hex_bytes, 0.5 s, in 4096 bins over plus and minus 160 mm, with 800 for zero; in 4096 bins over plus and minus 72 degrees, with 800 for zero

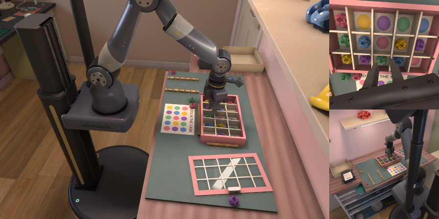R 203 650 745, 0 100 0, 23 -1 -97, 28. Base. Camera 734, 0 66 75, 100 0 0

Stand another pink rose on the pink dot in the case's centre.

6193CA808808802C4BBFD800800800
